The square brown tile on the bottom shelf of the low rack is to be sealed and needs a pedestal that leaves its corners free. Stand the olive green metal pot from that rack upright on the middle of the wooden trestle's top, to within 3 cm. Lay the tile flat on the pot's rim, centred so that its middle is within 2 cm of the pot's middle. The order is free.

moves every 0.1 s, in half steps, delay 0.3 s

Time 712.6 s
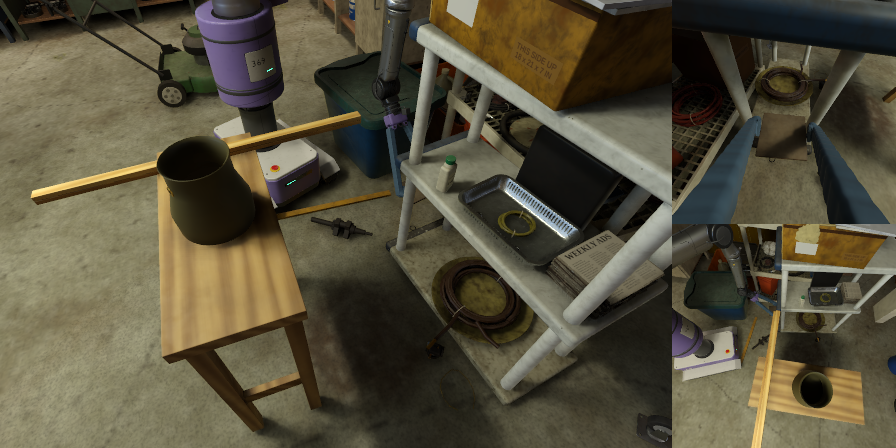C549 R570766523530576443411501454122e536577585

R435388527499514502500
R433386521499514502500
R434386517499512502500
R433384511499514502500
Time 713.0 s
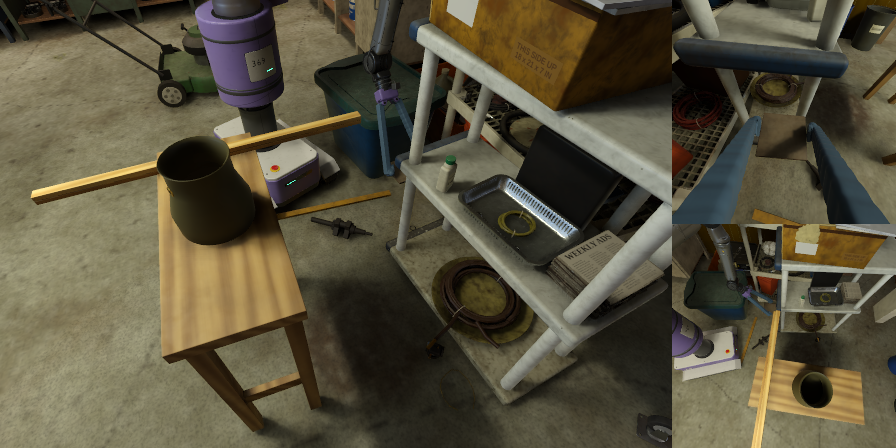C549 R556742531526576441408501460122e536556591

R433382504499514502500
R436384500499514502500
R436384493499514502500
R439382486499514502500
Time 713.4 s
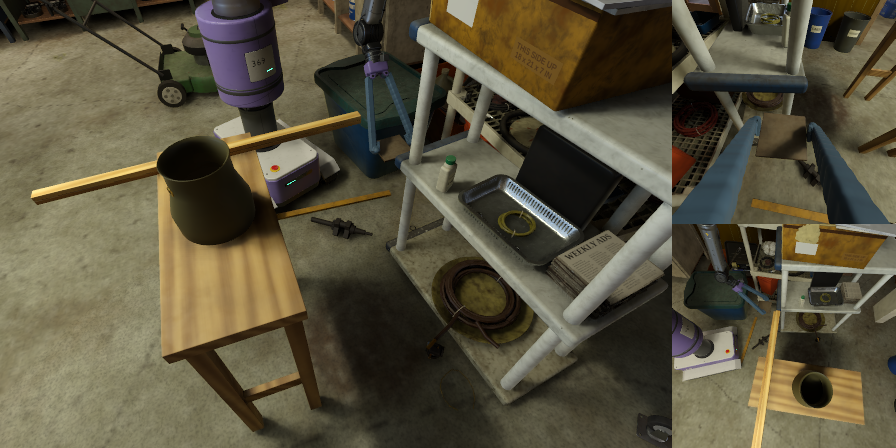C549 R542718535521576439405501468122e530532597

R442382482498514500500
R443382477498516500500
R442382473498516500500
R440384468499514502500
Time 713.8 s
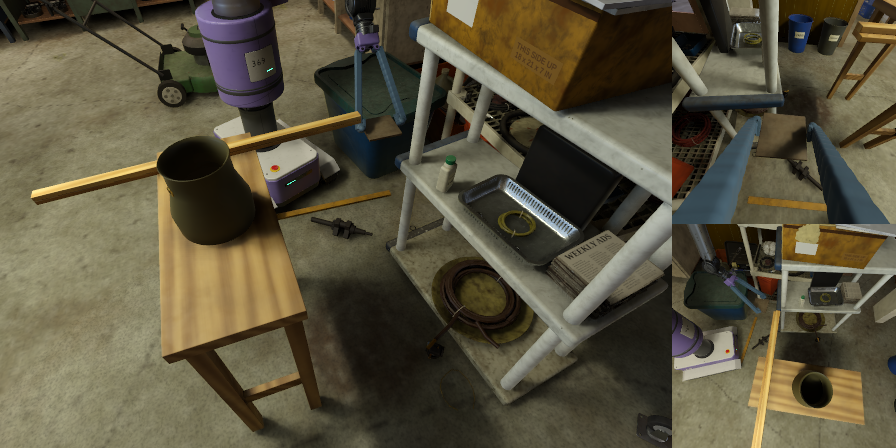C549 R530696533516577438403500475122e518506598

R443386463499514502500
R442388459498514500500
R441392455498514500500
R439394447498514500500
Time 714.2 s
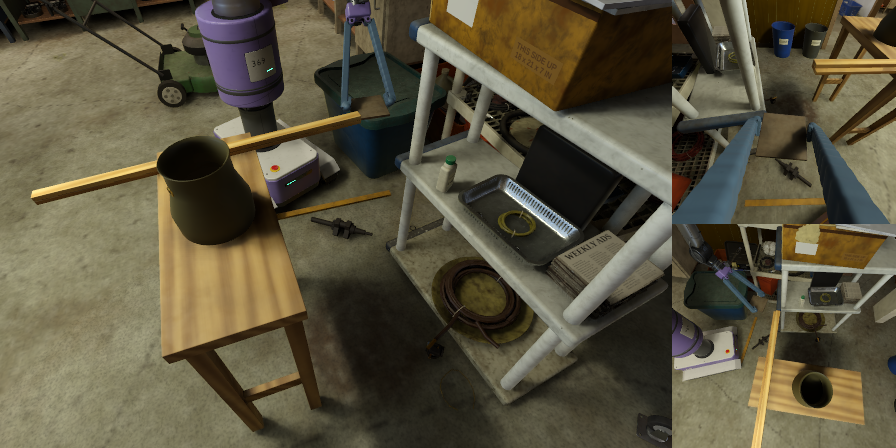C549 R518671528510577437401501485122e498482597

R438398441496512501500
R438408433496512501500
R436416425497512503500
R436422417499512502500
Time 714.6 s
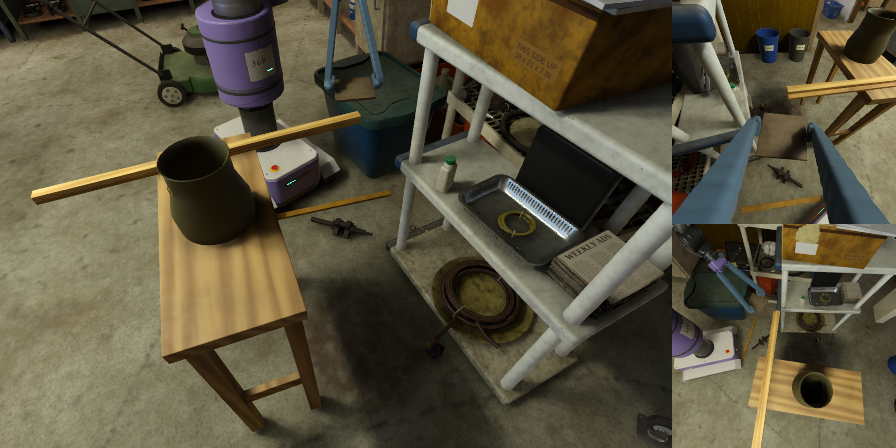C549 R503646516504577437400501495122e473462597

R434426411496510501500
R433436405496510501500
R434442401496510501500
R436450401496510501500
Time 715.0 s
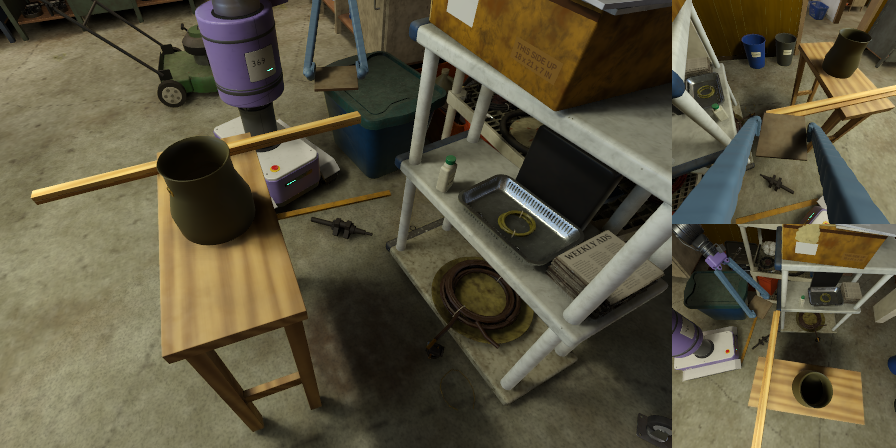C549 R491631502499578437400500502122e451452595

R435452399494510501500
R434456395494510501500
R436460394497510503500
R436462392497510503500
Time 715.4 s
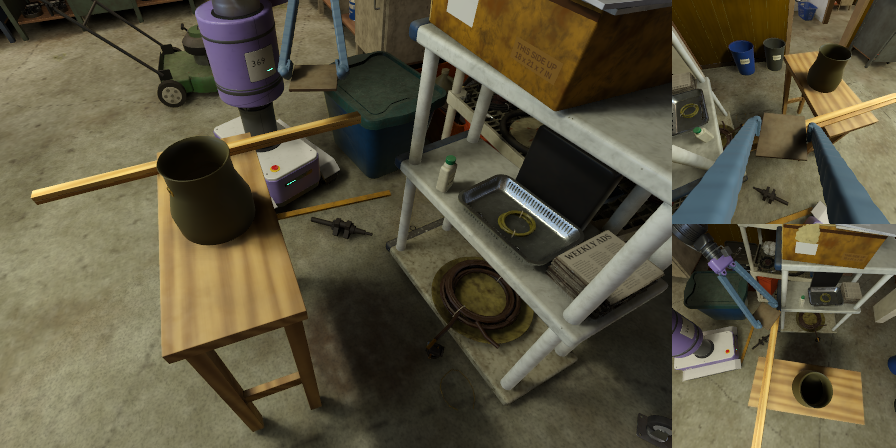C549 R475617478495578437400501509122e437448591

R436466392496510501500
R436466392494508501500
R434466393496508501500
R436470394496508501500
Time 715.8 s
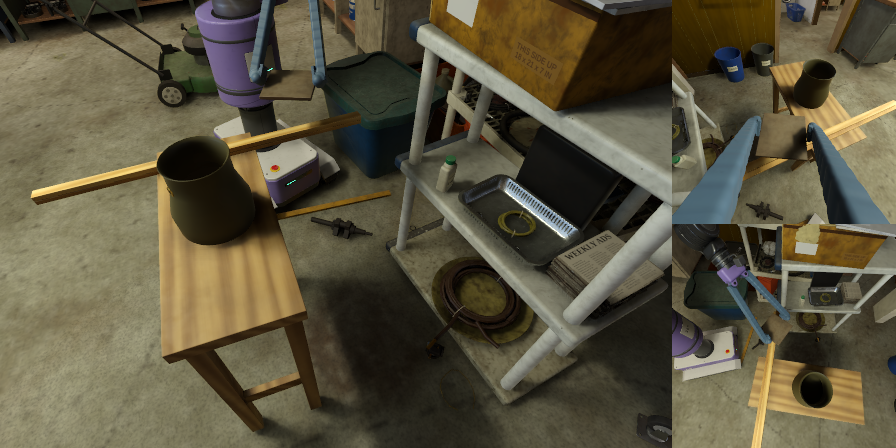C549 R461610455490578438401500516122e431448584

R438472394497508503500
R443476405
R450478416494504501500
R455482427494504501500
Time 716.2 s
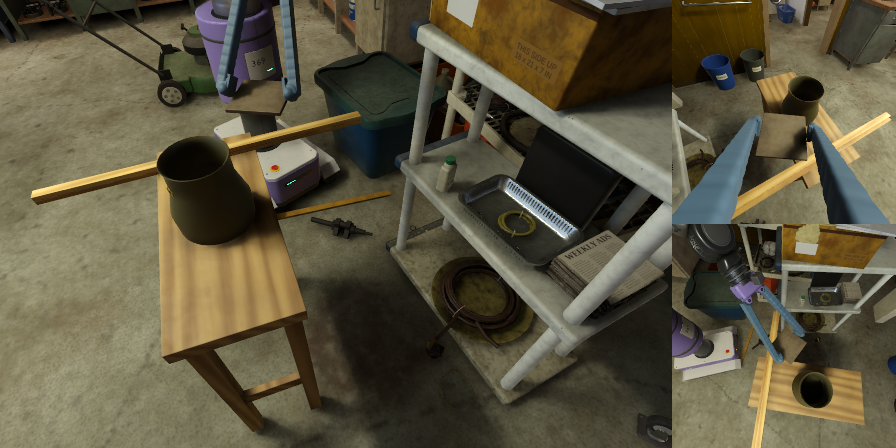C549 R447604432487578438402501521122e426451573

R461482434
R458486432498502500500
R455488429498502500500
R452490425
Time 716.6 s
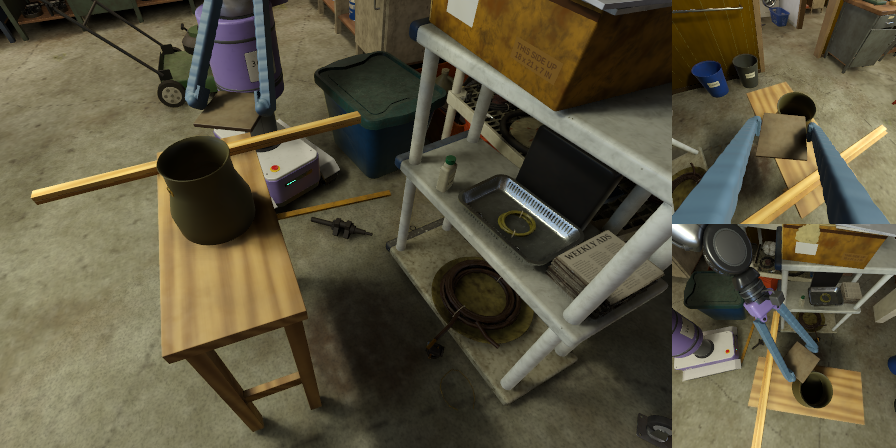C549 R437601414484577438403500524122e423455563

R453494427496502501500
R456500431
R461508442
R474514463
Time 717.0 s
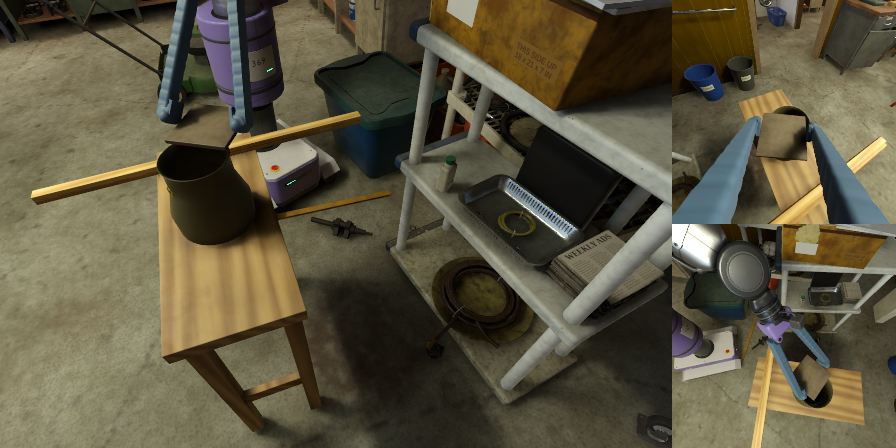C549 R427599398484577439403500525122e420460554

R485514483
R495506495
hold
R500496502
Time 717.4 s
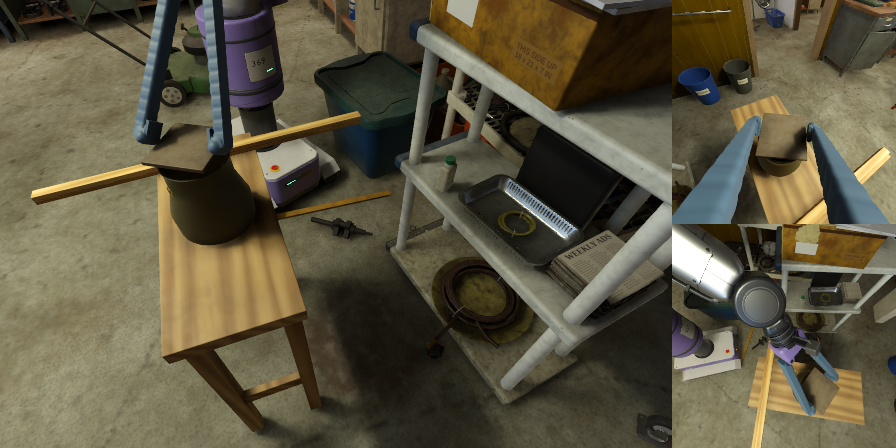C549 R420603387483577438403500526122e418466545

hold
hold
hold
hold
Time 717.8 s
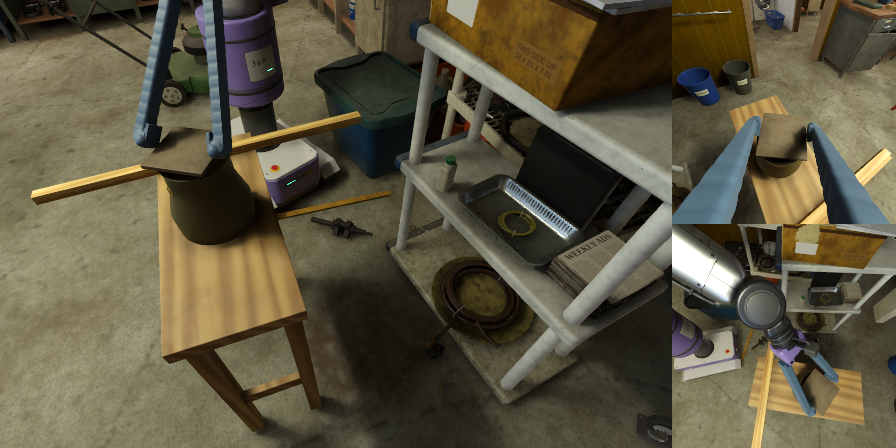C549 R420604387483576437403500526122e418467544

R499494504
hold
hold
hold
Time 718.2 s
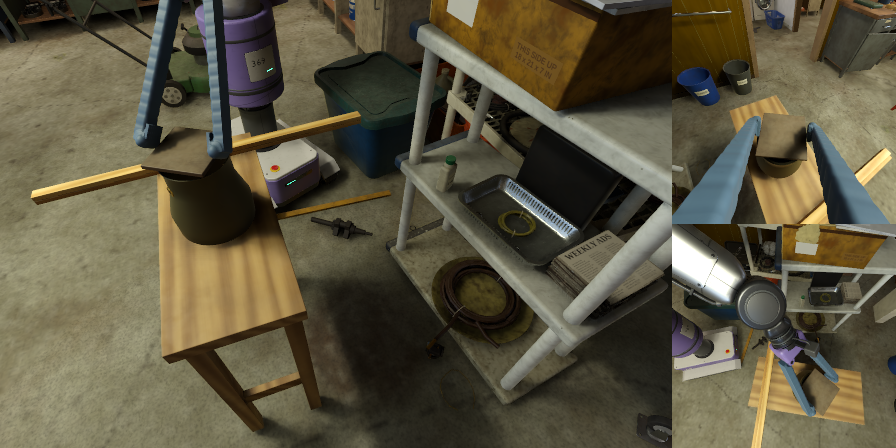C549 R420604387483576437403500526122e418467544

hold
R500500502
R501504504
R501508504
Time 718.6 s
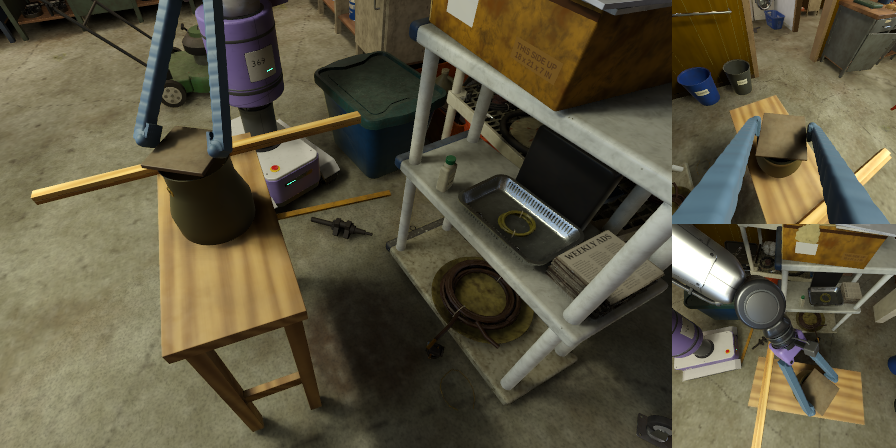C549 R420604387483576438403500526122e418466544

R501506504
R501508504
R499508502
R499508502
